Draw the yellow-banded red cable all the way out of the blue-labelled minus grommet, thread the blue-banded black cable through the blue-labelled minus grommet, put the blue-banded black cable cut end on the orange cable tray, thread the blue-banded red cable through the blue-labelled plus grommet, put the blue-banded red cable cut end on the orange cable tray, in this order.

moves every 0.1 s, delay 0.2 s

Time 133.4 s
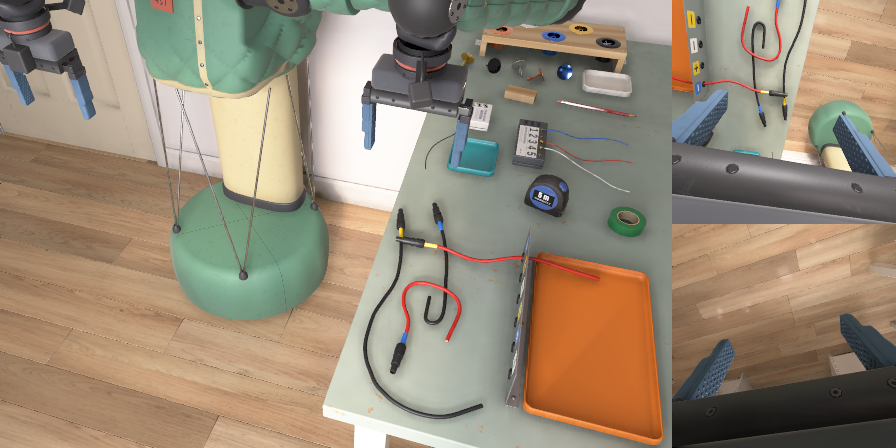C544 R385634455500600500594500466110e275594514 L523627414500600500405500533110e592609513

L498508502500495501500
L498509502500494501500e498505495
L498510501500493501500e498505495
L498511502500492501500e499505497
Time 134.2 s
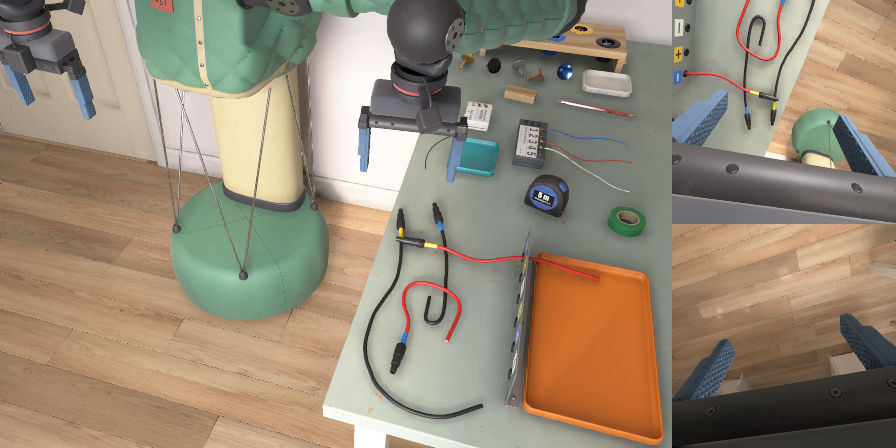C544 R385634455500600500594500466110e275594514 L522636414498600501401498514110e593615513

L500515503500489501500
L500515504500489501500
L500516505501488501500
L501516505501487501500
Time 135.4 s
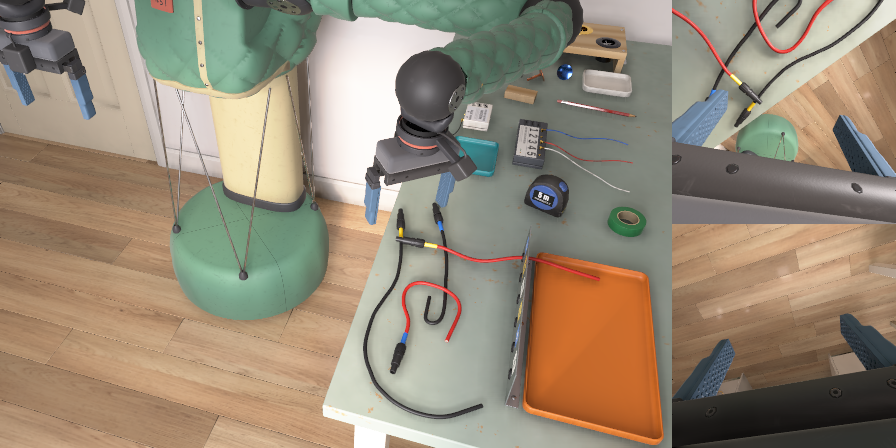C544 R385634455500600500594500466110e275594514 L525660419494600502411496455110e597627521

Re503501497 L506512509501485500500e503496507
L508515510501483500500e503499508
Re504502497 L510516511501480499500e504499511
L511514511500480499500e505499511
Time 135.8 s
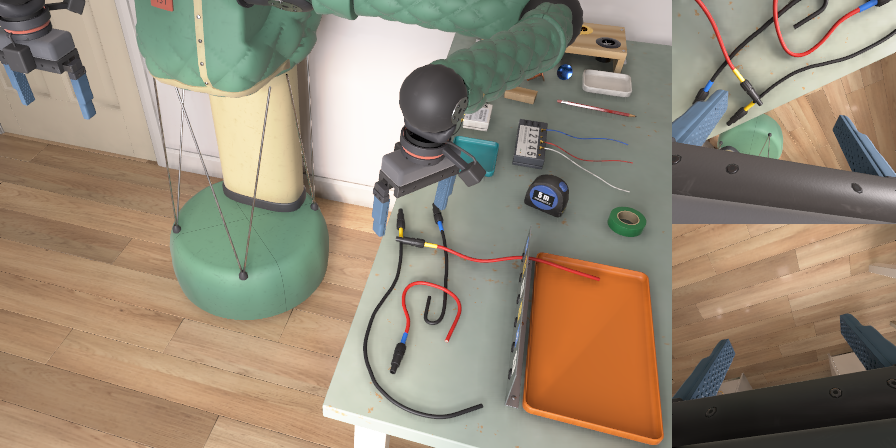C544 R385634455500600500594500466110e274593514 L526664421494600502418497443110e599628525

L510512510500480499500e505498510
L509510510500482499500e504497508
L507507509500486499500e502497505
L506506508500488499500e502496503
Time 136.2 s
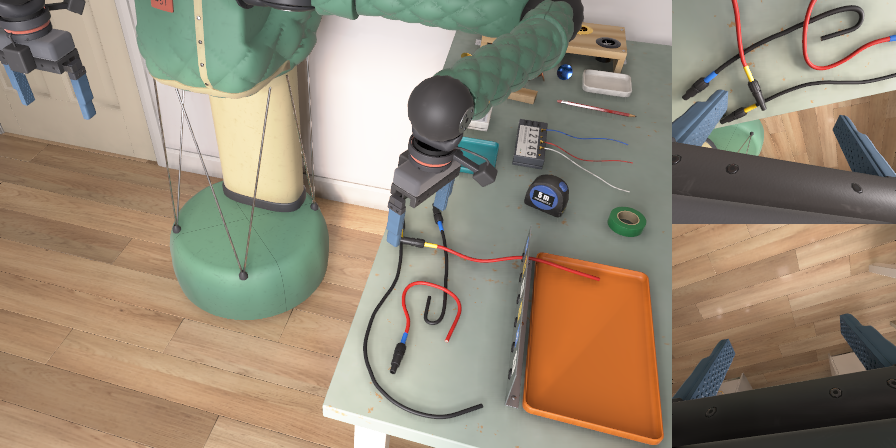C544 R385634455500600500594500466110e275593514 L531670424495600502436498423110e601628531

Re503506496 L507505507500488498500e501495503
L507505507500489498500e502497503
L506504507500490499500e502498502
L506502506500490499500e502497502
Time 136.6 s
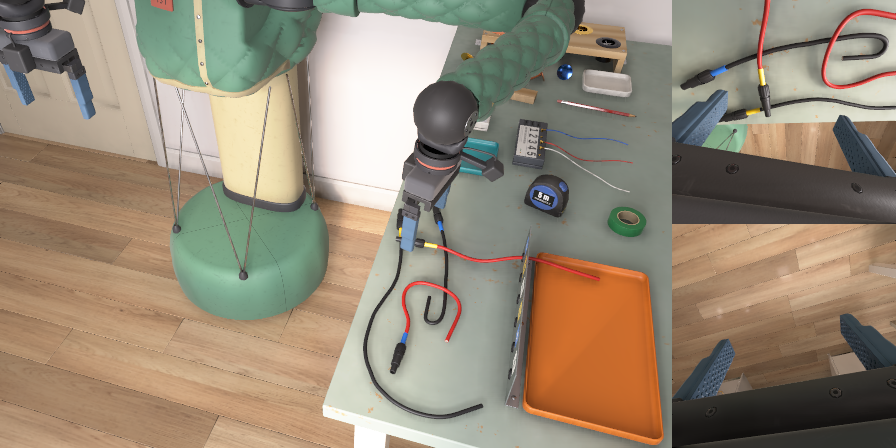C544 R385634455500600500594500466110e275594514 L534673427497600501452499412110e602626535

Re503502497 L505502506500491499500e500495501
L505502506500491499500e500496501
L504502506500492499500e499497500
L504500504499493499500e499495500
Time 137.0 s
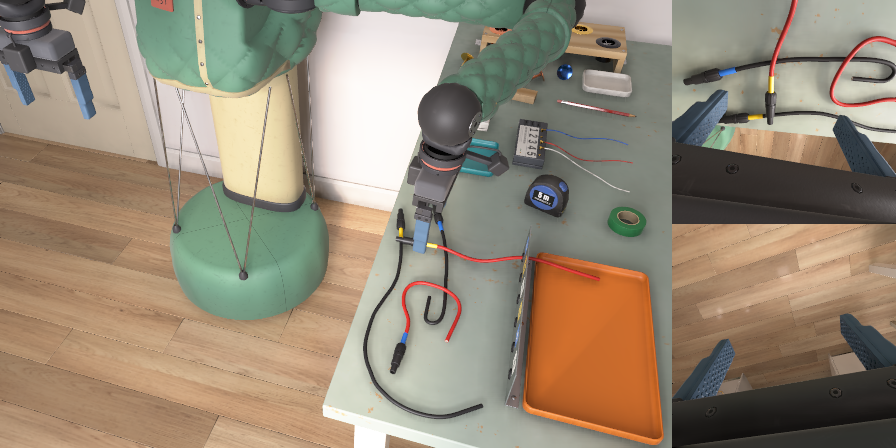C544 R385634455500600500594500466110e275594514 L537676429498600501466500406110e603625538

L503500504500494499500
L502500504500495499500
L502499503500496499500
L501499503
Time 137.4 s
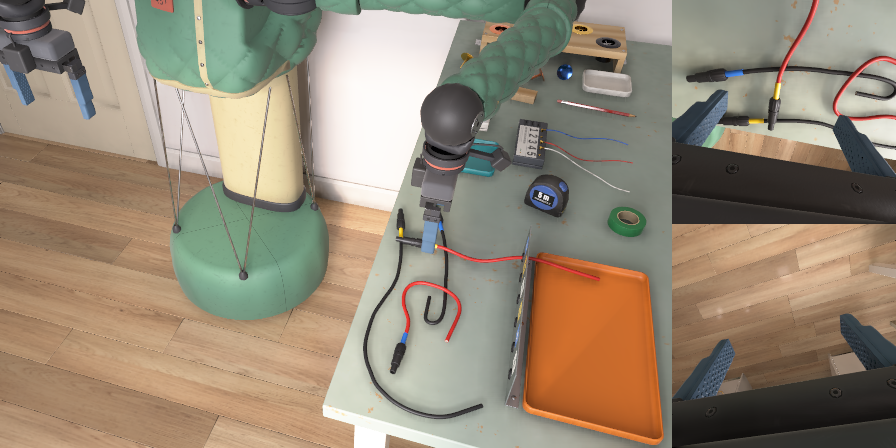C544 R385634455500600500594500466110e275594514 L538676431499600501474500403110e603623539

L501499502499498500500
hold
hold
hold
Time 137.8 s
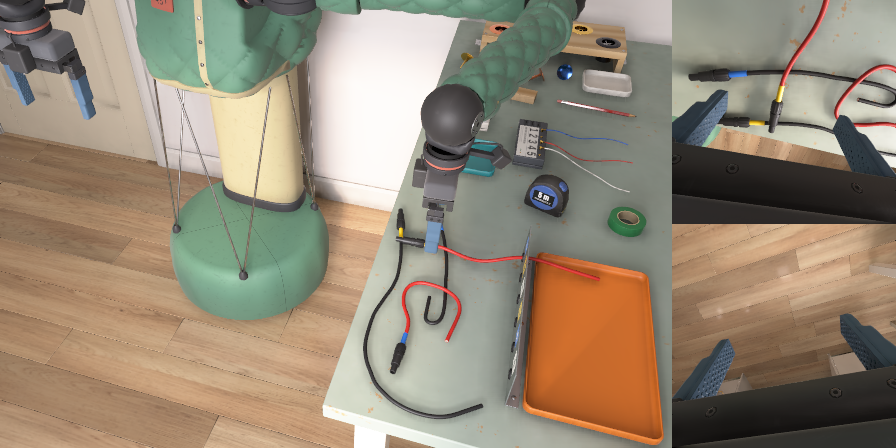C544 R385634455500600500594500466110e275594514 L539677431500600500478500402110e604623540

hold
hold
L499496502
L499496503
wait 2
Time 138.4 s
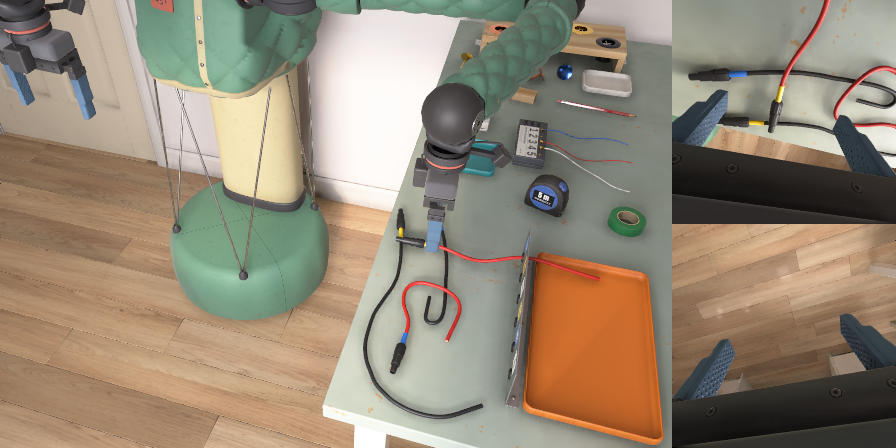C544 R385634455500600500594500466110e275594514 L539676432500600500478500402110e604623541

hold
L499504502500502500474
L499511502500504500460
L500515503500505500460
L500516503500505500460
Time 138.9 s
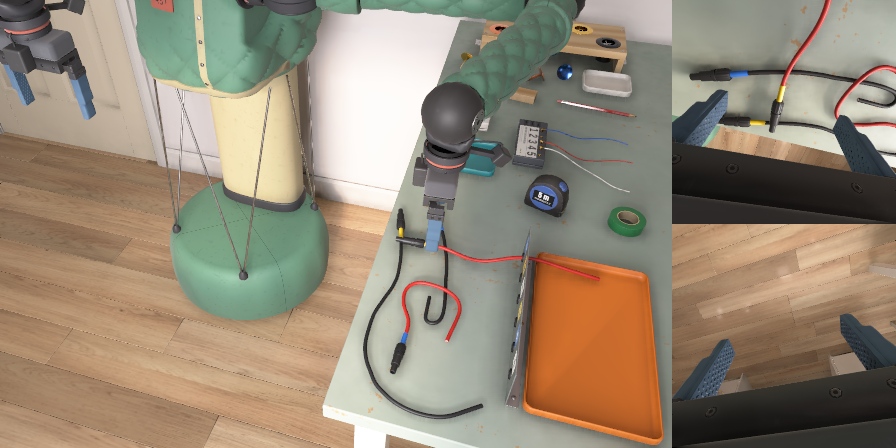C544 R385634455500600500594500466110e275594514 L539678432500600500476500403100e604623541

L500517503500505500460
L499517503500505500471
L499517503500504500500
L499516502
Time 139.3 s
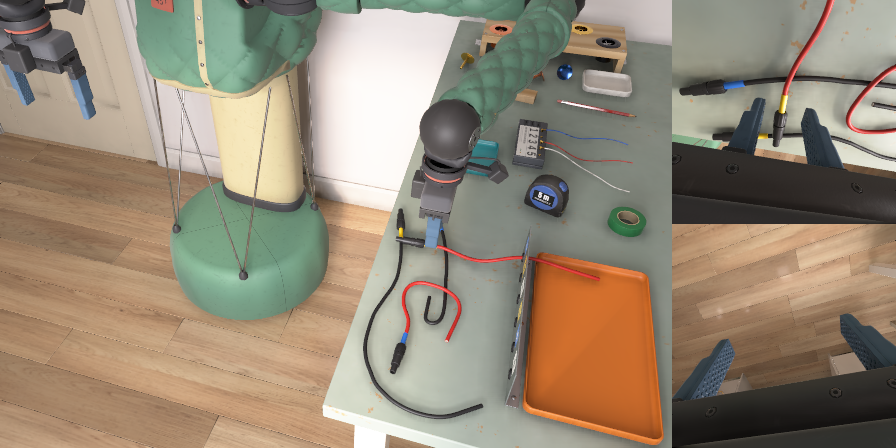C544 R385634455500600500594500466110e275594514 L539687432500600500468500405020e604623541

L500508501
hold
hold
L499498501500500499480
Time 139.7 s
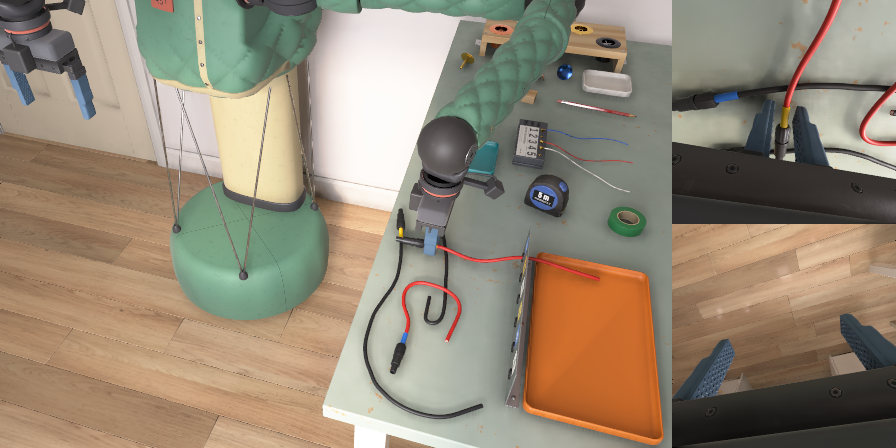C544 R385634455500600500594500466110e275594514 L539692433500600500467500406020e604622541

hold
hold
hold
hold
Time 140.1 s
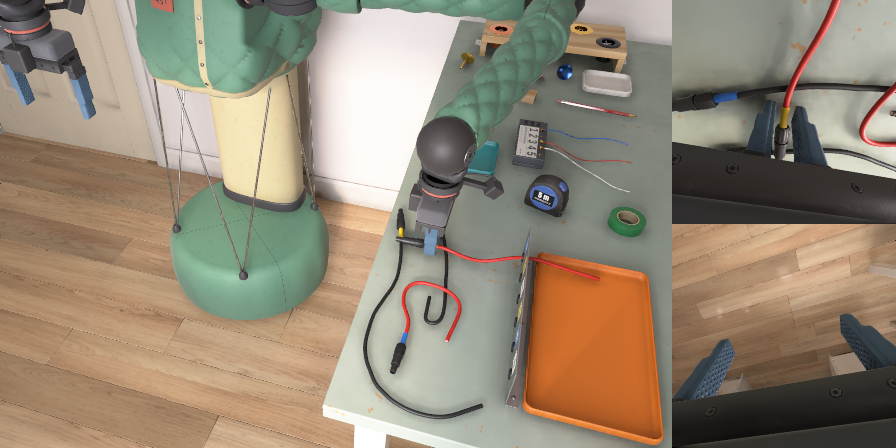C544 R385634455500600500594500466110e275594514 L539692433501600500467501406006e604622540

hold
L499490502
L498482502
L490481503500498500500
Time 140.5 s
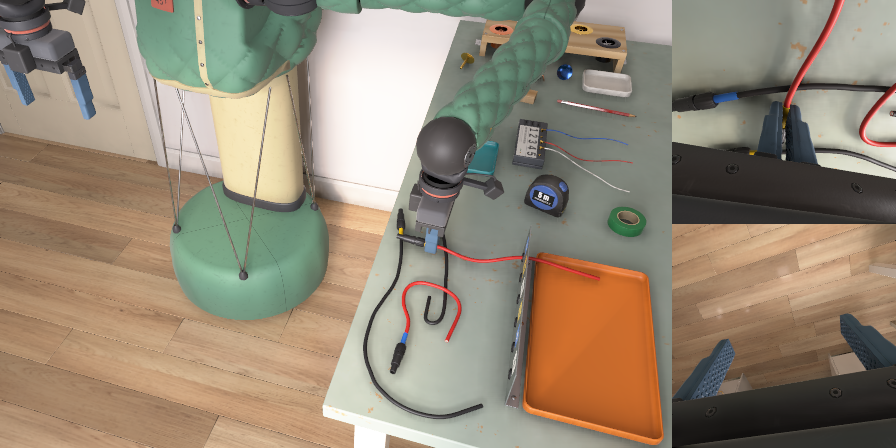C544 R385634455500600500594500466110e275594514 L539690433500600500467501406006e604622541

L480485504500496500500
L474491505
R499499501 L473496507
L472498509500499501500
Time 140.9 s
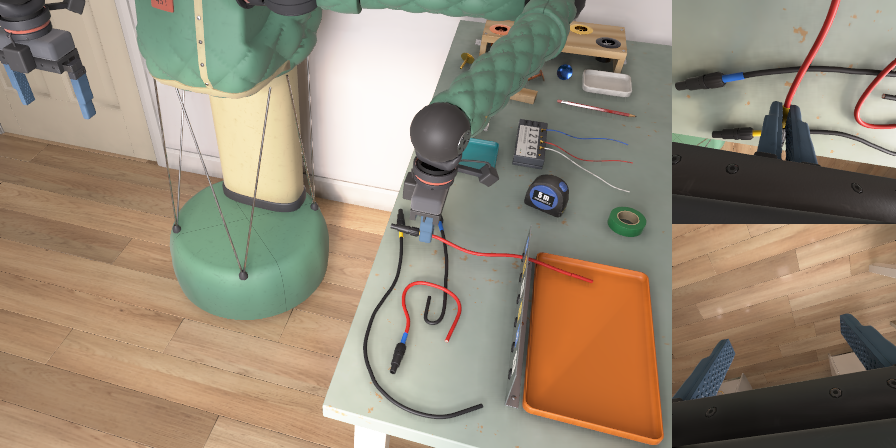C544 R385634455500600500594500466110e275594514 L533685434500600500470500405006e603622538

L473498509
L475498508
L478499507
L479499507
